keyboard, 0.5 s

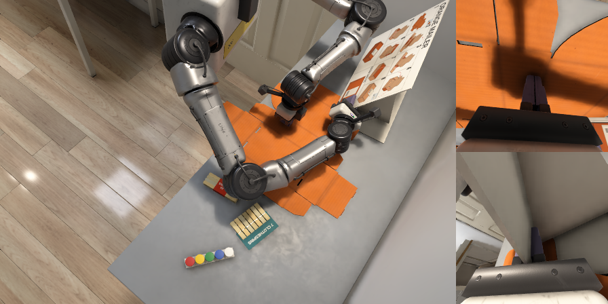R 459 967 712, 43 14 89, 75 50 -44, 3. L 251 1017 664, 2 100 0, 64 -1 77, 0. Base. Camera 1893, 5 88 47, 100 -6 0

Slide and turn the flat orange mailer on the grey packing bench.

R> x3 L> a13 r17 s14 j1 z14
